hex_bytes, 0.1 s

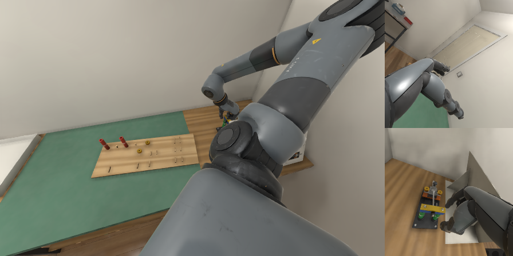R 183 462 498, -1 99 14, 99 3 -13, 23, tips 17 19 124, 26 73 125, 6 44 75, -13 40 66. L -516 130 -71, -26 2 97, 96 -11 26, 96, tips 17 13 122, 29 -106 123, 6 -107 125, -18 -107 121. Base. Head -57 48. Camera 1478, 0 74 67, 100 0 0

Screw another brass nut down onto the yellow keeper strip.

7C276C8228378BB88DC27800800800800800800800800800800800800800800800800800800000800800800800800800800800800800800800800800800800800
